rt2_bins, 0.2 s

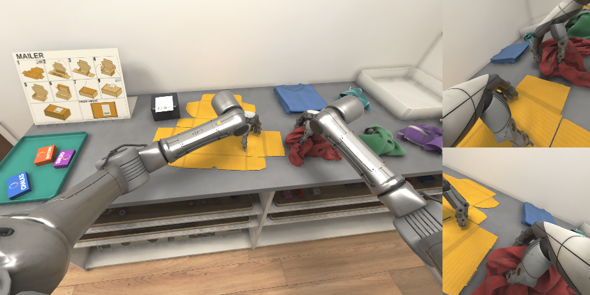R 774 -212 41, 0 17 -98, 100 8 1, 50, tips 13 18 134, 24 84 135, 7 84 135, -11 84 131. L 739 -23 32, -7 -19 -98, -91 41 -1, 84, tips 11 -1 134, 25 -101 136, 7 -102 135, -12 -102 131. Base. Head 9 46. Camera 138 10 589, 68 10 -72, 15 -99 0

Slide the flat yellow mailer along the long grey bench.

0 127 127 139 128 128 128 119 128 127 128 128 129 128 128 129 128 128 129 128 124 158 133 128 129 139 40 127 130 127 128 126 127 128 126 128 128 126 128 128 128 128 128 128
